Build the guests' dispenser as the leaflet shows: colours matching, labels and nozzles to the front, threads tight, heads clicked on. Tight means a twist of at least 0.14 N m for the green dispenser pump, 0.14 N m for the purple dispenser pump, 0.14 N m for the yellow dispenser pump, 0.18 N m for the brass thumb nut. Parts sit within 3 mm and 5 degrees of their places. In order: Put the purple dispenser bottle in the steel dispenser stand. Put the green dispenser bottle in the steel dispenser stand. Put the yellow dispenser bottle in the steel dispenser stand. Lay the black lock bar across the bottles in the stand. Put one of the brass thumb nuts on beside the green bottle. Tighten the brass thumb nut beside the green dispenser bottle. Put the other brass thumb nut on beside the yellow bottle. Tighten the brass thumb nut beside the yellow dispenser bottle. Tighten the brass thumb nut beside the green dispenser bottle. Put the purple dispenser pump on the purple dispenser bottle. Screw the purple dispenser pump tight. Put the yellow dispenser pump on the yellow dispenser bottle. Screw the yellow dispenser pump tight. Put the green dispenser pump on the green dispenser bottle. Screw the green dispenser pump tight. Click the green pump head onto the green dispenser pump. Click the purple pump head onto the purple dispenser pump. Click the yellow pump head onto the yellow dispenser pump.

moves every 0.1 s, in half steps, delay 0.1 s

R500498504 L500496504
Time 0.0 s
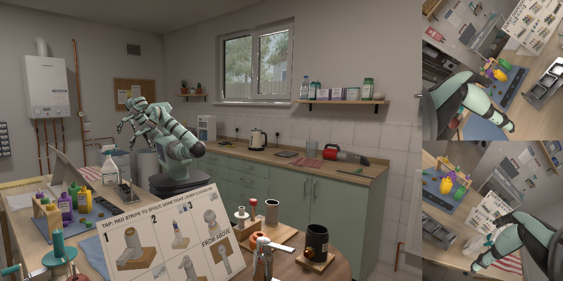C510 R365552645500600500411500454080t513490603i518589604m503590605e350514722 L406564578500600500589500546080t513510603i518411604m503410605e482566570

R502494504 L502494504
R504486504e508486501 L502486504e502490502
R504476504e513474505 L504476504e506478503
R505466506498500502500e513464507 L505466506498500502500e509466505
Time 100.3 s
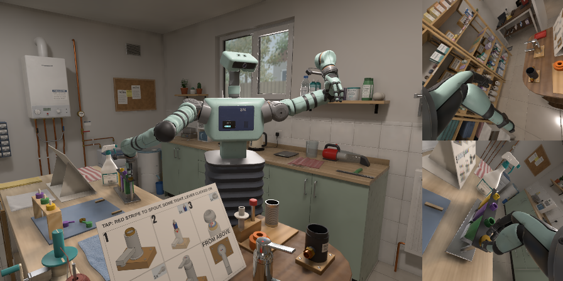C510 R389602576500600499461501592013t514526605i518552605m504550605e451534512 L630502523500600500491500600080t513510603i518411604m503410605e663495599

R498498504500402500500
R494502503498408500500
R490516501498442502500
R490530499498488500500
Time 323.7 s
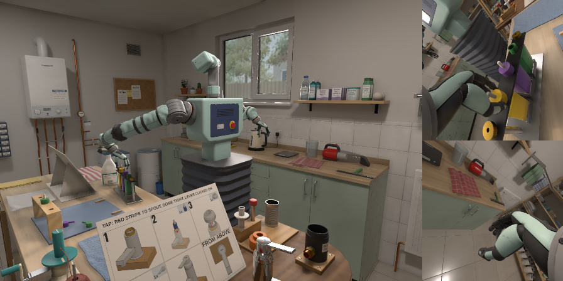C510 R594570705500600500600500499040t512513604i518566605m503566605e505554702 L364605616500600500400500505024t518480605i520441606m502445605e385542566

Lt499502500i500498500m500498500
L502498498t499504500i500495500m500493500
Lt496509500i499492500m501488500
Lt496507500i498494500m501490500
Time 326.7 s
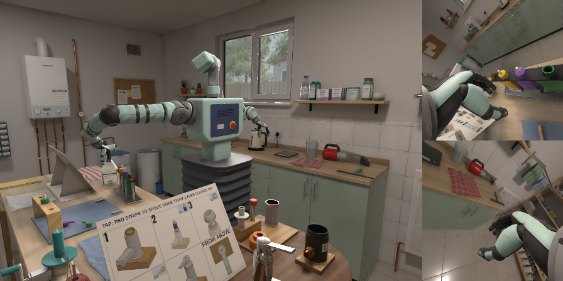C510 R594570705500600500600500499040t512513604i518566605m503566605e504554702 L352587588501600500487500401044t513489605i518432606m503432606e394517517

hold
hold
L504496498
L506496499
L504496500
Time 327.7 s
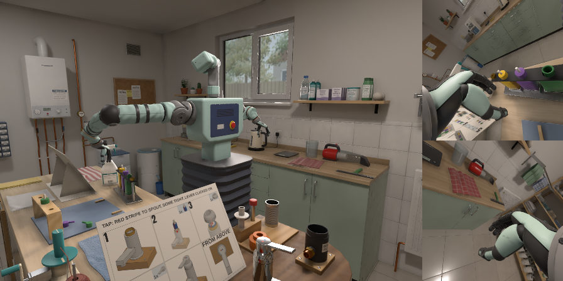C510 R594570705500600500600500499040t512513604i518566605m503566605e504554702 L353587588501600500487500401044t513489605i518432606m503432606e394517517

Le511548489
Le513558491
Le514560495
Le516570498
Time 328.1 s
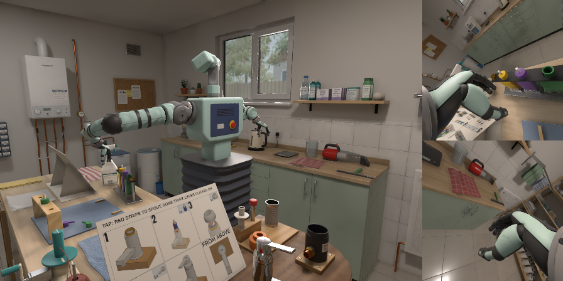C510 R594569705500600500600500499040t512513604i518566605m503566605e504554702 L353586588501600500487500401044t513489605i518432606m503432606e396526515

Le517574504
Le517576512
Le514558515
hold
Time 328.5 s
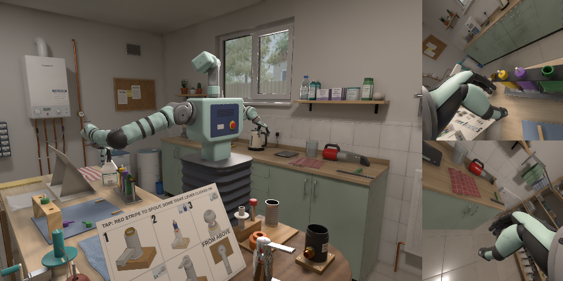C510 R594570705500600500600500499040t512513604i518566605m503566605e504554702 L353587588501600500487500401044t513489605i518432606m503432606e400543516

hold
hold
L496482484500492502500
L487470465500482502500
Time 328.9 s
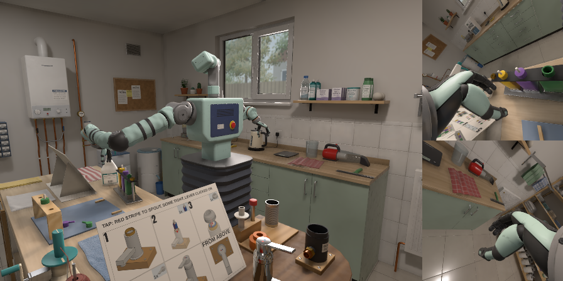C510 R594570705500600500600500499040t512513604i518566605m503566605e504554702 L353586588500600500488500401044t513489605i518432606m503432606e400546517

L476476438500468500500
L465488413500456500500
L458498402500452500500
L458504400500450500500
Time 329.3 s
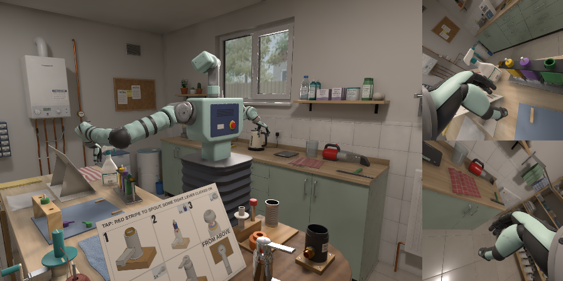C510 R594570705500600500600500499040t512513604i518566605m503566605e504554702 L346583572500600500515500401044t513489605i518432606m503432606e405540508

L458510400498448500500
L456512402498448500500
L456512404498450502500e524504482
L458512402498450502500
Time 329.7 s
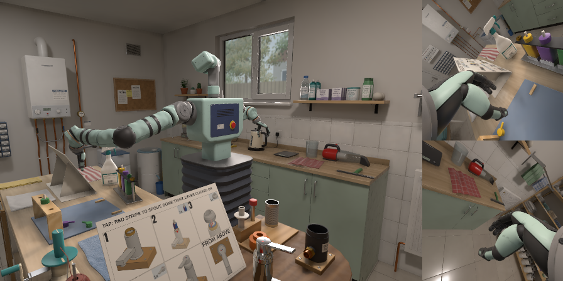C510 R594570704500600500600500499040t512513604i518566605m503566605e504554702 L336585550501600500552500415044t513489605i518432606m503432606e412538501

L458514402498448500500
L458516402498448500500
L456518402498450502500
L459518406498450502500
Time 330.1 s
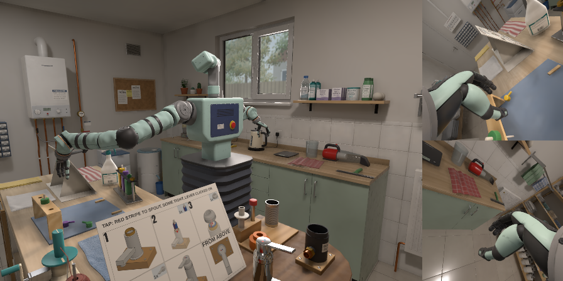C510 R594570704500600500600500499040t512513604i518566605m503566605e504554702 L326589528501600501581500441044t513489605i518432606m503432606e415539499

L464518417498456502500
L469518431498464502500
L479518452498474500500
L489516473498484500500
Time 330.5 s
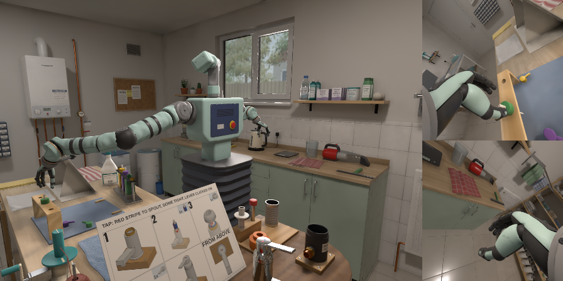C510 R594569704500600500600500499040t512513604i518566605m503566605e504554702 L319594510500600501595500468044t513489605i518432606m503432606e413540501

L497510488498492500500
L500500498
hold
hold
hold
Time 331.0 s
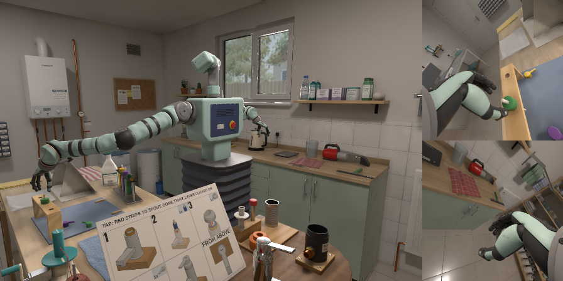C510 R594570704500600500600500499040t512513604i518566605m503566605e504554702 L318596508501600500596500473044t513489605i518432606m503432606e411541503

hold
hold
L500496502
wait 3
L504518502
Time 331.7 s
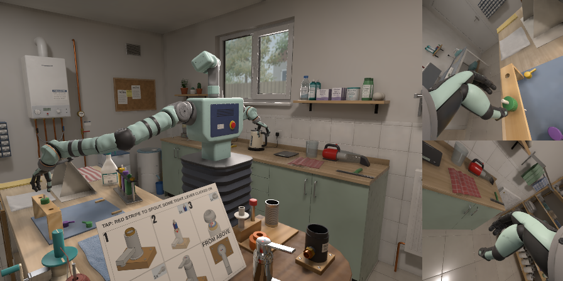C510 R594569704500600500600500499040t512513604i518566605m503566605e504554702 L317596508501600500596499473044t513489605i518432606m503432606e411541503

L504538504498500502500
L502544504
L502540500
L502528500500500500500
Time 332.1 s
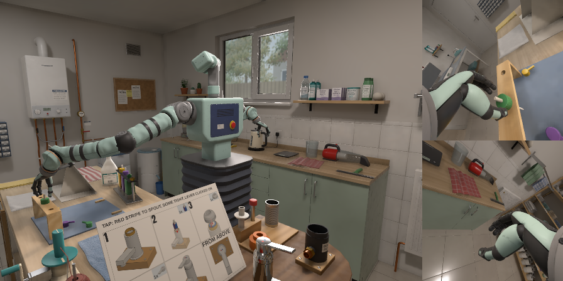C510 R594570704500600500600500499040t512513604i518566605m503566605e504554702 L317604508500600499596500473044t513489605i518432606m503432606e410545506

L502516502
L502504502
hold
hold
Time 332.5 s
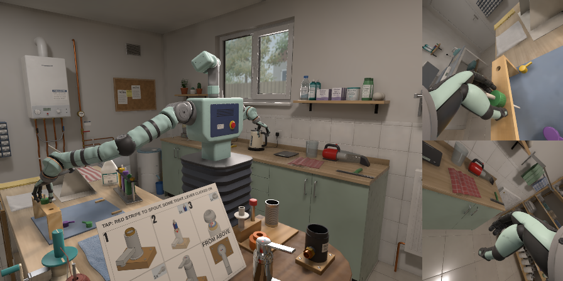C510 R594569704500600500600500499040t512513604i518566605m503566605e504554702 L317609508500600500596500473044t513489605i518432606m503432606e410548508

hold
L502496500t500497500i500503500m500503500
Lt500491500i500508500m500509500
Lt500488500i500513500m500512500
Lt500488500m500511500
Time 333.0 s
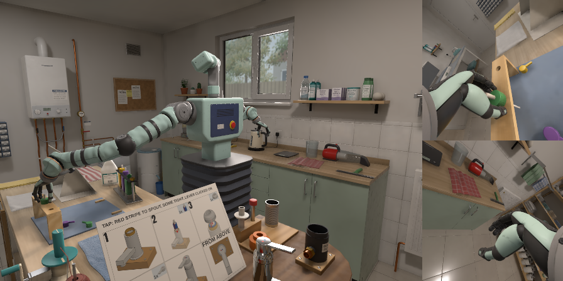C510 R594569704500600500600500499040t512513604i518566605m503566605e504554702 L317609508500600500596500473034t513484605i518437606m503438606e410548508

Lt500495499i500508499m500506499
Lt500497499i499504499m500501499
Lt500492498i499506498m500501499
Lt501487497i499508498m500502499
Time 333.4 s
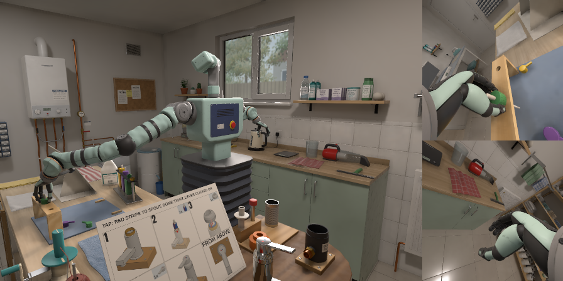C510 R594570704500600500600500499040t512513604i518566605m503566605e504554702 L317609508500600500596500473027t513482605i518443606m503443606e410548508

L502494502t501487497
L502478502t501487497i500509498m500504499
L504456500
L504428500
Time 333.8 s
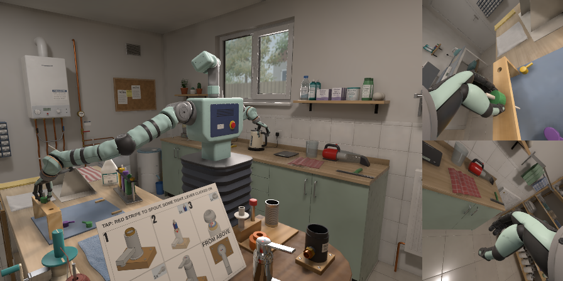C510 R594569704500600500600500499040t512513604i518566605m503566605e504554702 L317606508500600499596500473025t513480605i518442606m503442606e410547507

L504406502
L504390500
L507386505502502500500
L530406535502510500500
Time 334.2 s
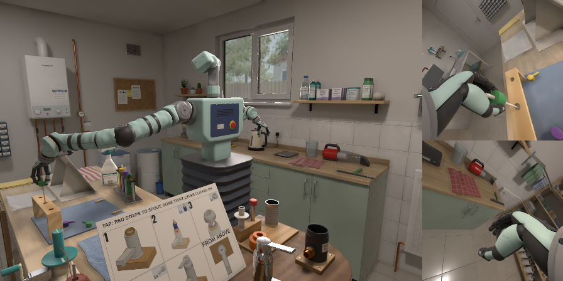C510 R594569704500600500600500499040t512513604i518566605m503566605e504554702 L318585508500600499596500473025t512480605i518443606m503443606e412536501

L557436565500520500500
L572460579500528498500
L579476587500530498500
L581486589502530498500
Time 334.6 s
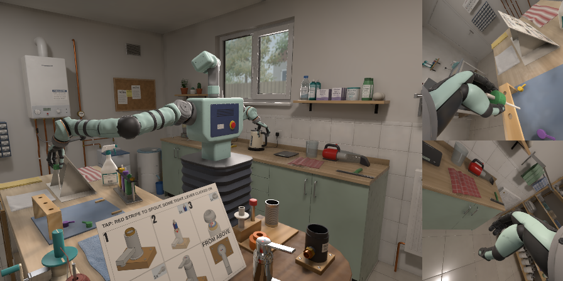C510 R594569704500600500600500499040t512513604i518566605m503566605e504554702 L330573523499600499591500458025t512480605i518443606m503443606e419527493

L579488591502530498500
L579492591502530498500
L579494591502530498500
L579494591502532500500
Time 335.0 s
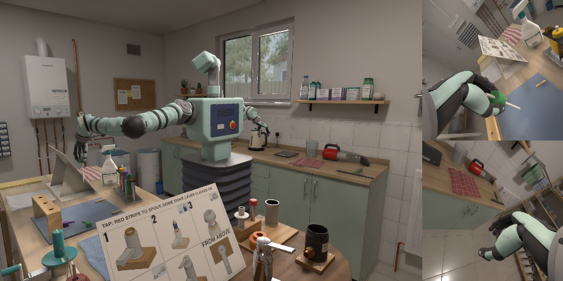C510 R594570704500600500600500499040t512513604i518566605m503566605e504554702 L347571543499600499579500439025t512480605i518443606m503443606e426526489

L581494591502532498500
L581494589502530498500
L579494589502530498500
L577496591502530498500
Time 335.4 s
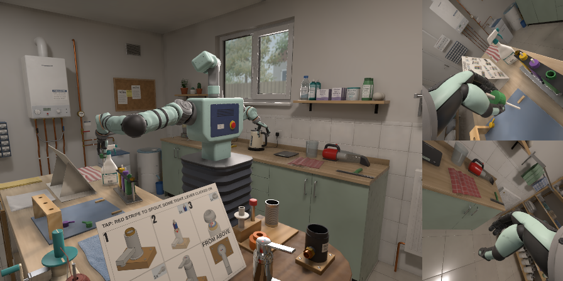C510 R594570704500600500600500499040t512513604i518566605m503566605e504554702 L364571562499600499563500422025t512480605i518443606m503443606e426525489

L577498589502530500500
L570502582502528500500
L561504570502524498500t502488497m501505498
L543508550502518498500
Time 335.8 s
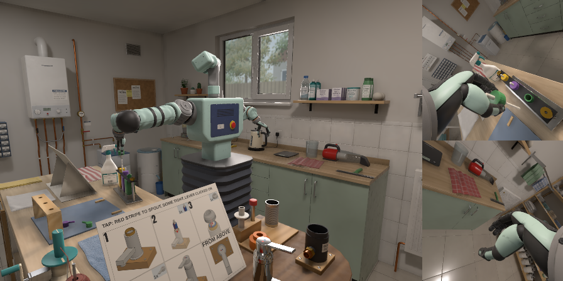C510 R594570705500600500600500499040t512513604i518566605m503566605e504554702 L380571581499600499545499411025t512480605i518443606m503443606e419522493

L525512530502510500500
L514508515
L506500503502502500500
hold
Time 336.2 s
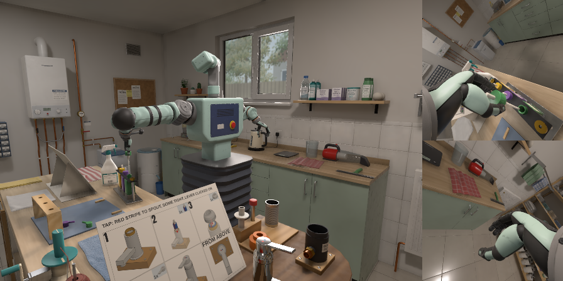C510 R594570705500600500600500499040t512513604i518566605m503566605e504554702 L385574587500600499539500408025t513481604i518443606m504443605e414520496

hold
L500516500502500498500
L498538498502500496500
L498552498502500498500
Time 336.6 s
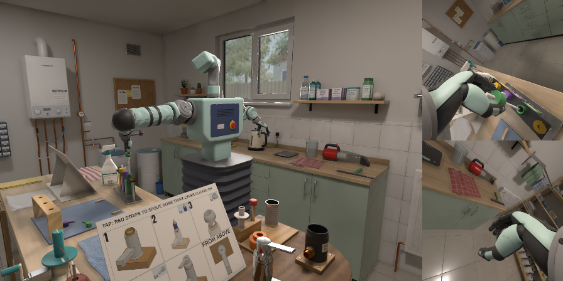C510 R594570705500600500600500499040t512513604i518566605m503566605e504554702 L385577587501600500539500408025t513481604i518443606m504443605e414521496

L500562500
L502564500
L502562500
L502558500
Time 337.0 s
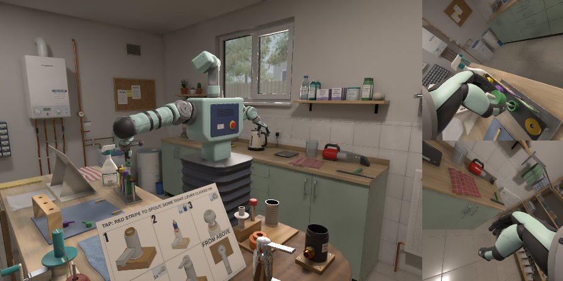C510 R594570705500600500600500499040t512513604i518566605m503566605e504554702 L384591587501600501539500408025t513481604i518443606m504443605e414529497

L502552500
L502536500
L502520500
L504512500
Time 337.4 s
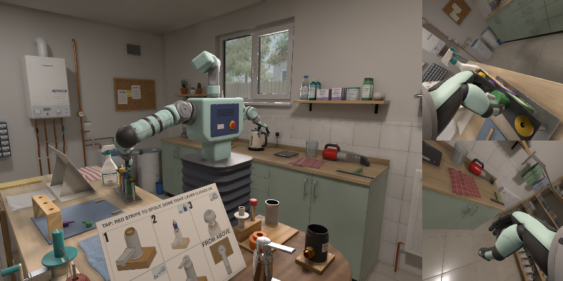C510 R594570705500600500600500499040t512513604i518566605m503566605e504554702 L384601587501600501539500408025t513481604i518443606m504443605e416538498

L502510500
hold
hold
hold
L504500500500544498500e469460509
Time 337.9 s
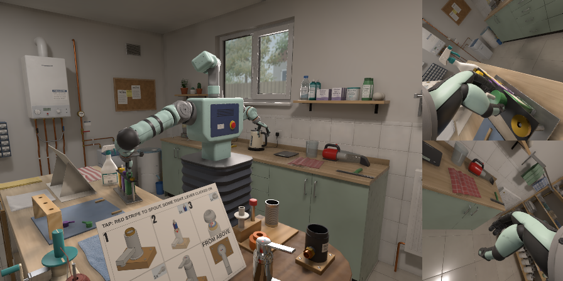C510 R594570705500600500600500499040t512513604i518566605m503566605e504554702 L384604587501600501539500408025t513481604i518443606m504443605e416540499

L502500498498586498500e448452525
L498498498500596500500
L500498500502600500500
L500498500502602500500
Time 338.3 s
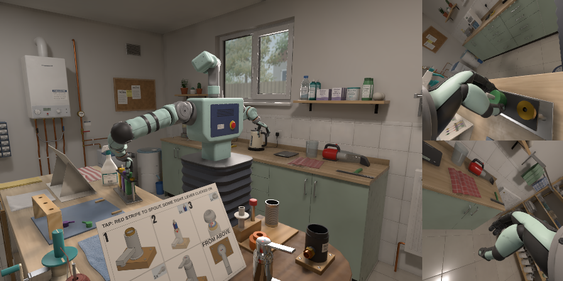C510 R594570705500600500600500499040t512513604i518566605m503566605e504554702 L384604587501600499489499401025t514481604i518443606m504443605e409535503

L502498500500604498500i499510497m500503499
L502498500498602498500
L500498500498602500500
L500498502500602500500
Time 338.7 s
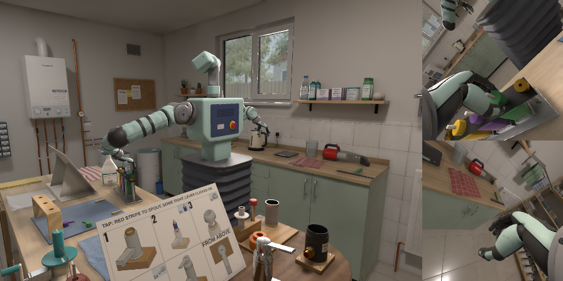C510 R594570705500600500600500499040t512513604i518566605m503566605e504554702 L384604587501600499423500437025t514481604i518443606m503443605e400541515

L502496502498602500500
L502496500498602500500
L502498500498602500500
L502498500498602502500
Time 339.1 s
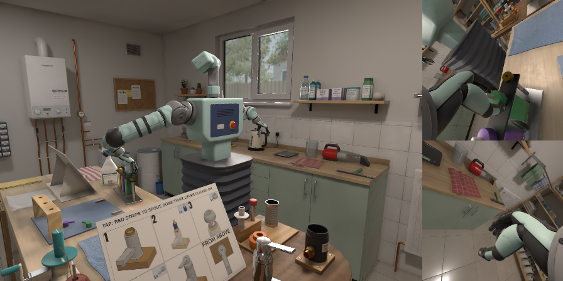C510 R594570705500600500600500499040t512513604i518566605m503566605e504554702 L384604587501600499400501509025t514481604i518443606m503443605e392543530

L502498500500602502500
L502498502500602500500t499488498e478476542
L502498502498594500500e477466536
L500498500498558502500
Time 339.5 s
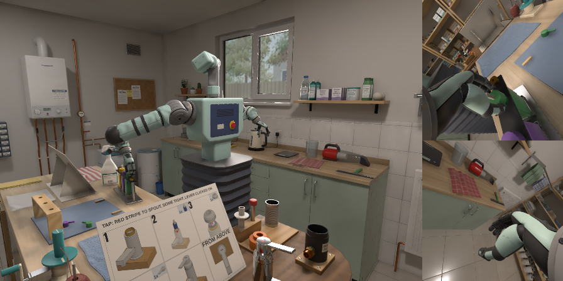C510 R594570705500600500600500499040t512513604i518566605m503566605e504554702 L384604587499600499436500576025t514481604i518443606m503443605e387541540

hold
L502498500500504500500
L502498500500502500500
Lt499491498i500507499m500502500
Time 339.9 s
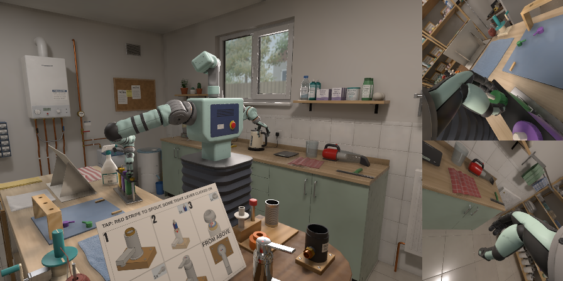C510 R594570705500600500600500499040t512513604i518566605m503566605e504554702 L384604587499600499457500590025t514481605i518443606m503443605e386539542

L502498500500498500500t500497500i500502500m500501500
L502496500500494500500t500501500i500499500m500499500
L502494500500488500500t500502500
L502490500500480500500t500502500i500498500m500498500
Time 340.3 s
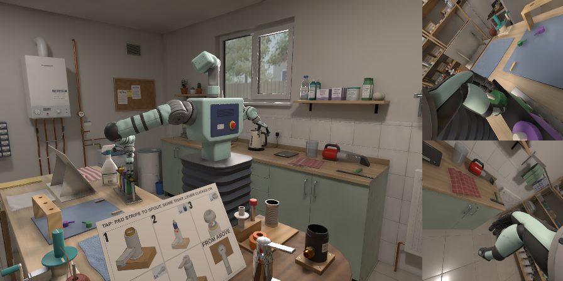C510 R594570705500600500600500499040t512513604i518566605m503566605e504554702 L384604587499600499456501590027t514482605i518441606m503442605e386539542

L502480498500462502500t500502500i500498500m500498500
L502472498500440500500t500504500i500494500m500495500
L500478496502418500500i500496500
L502486496502400500500t499502500
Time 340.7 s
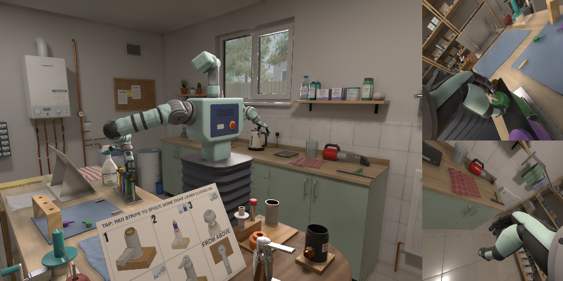C510 R594570705500600500600500499040t512513604i518566605m503566605e504554702 L384600587499600498431500573032t514484605i518438606m503439605e385535540

L502490496502394500500i499500499
L502490498504400500500m500499500
L502492498504438500500
hold
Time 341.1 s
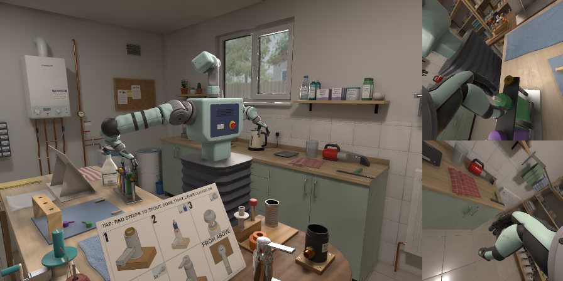C510 R594570705500600500600500499040t512513604i518566605m503566605e504554702 L384598587500600499400500504037t513486605i518436605m503436605e388531529

hold
L502498502500500500500
L502496500500492500500t500496499i500502500m500503500
L504496498500452500500t500490499i500508500m500509500
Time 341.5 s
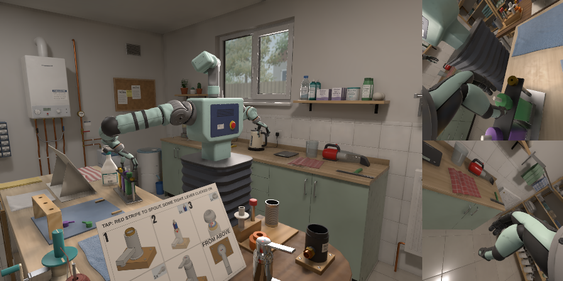C510 R594570705500600500600500499040t512513604i518566605m503566605e504554702 L384598587500600500400500495037t513486605i517436605m503436605e389531527

L504496498500418500500t500495499i500505500m500504500
L504498496502438500500t500491498i500505499m500502499
L504498498502470500500t500500501i500501500m500502500
L502498500500448500500t500498501i500504500m500505500
